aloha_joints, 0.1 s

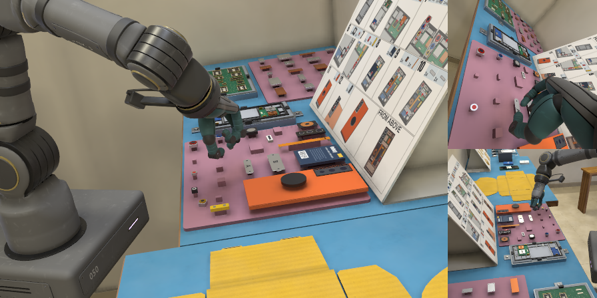R joints -2 5 -18 106 44 72 -102, 431 24 46, 2 5 -100, 33 94 6, 6, tips 14 26 90, 15 52 92, 6 37 63. Torso joints 367. Base. Camera 667 -633 352, -32 86 -39, 95 28 -14
[-0.040, 0.079, -0.309, 1.858, 0.769, 1.257, -1.775, 0.07, 0.014, 0.026, 0.090, 0.015, 0.052, 0.092, 0.006, 0.037, 0.063, 0.367, 0.000, 0.000, 0.000]

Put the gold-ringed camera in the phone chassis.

[0.048, 0.223, -0.397, 1.716, 0.721, 1.500, -2.053, 0.07, 0.015, 0.026, 0.090, 0.014, 0.052, 0.091, 0.006, 0.037, 0.063, 0.367, 0.000, 0.000, 0.000]
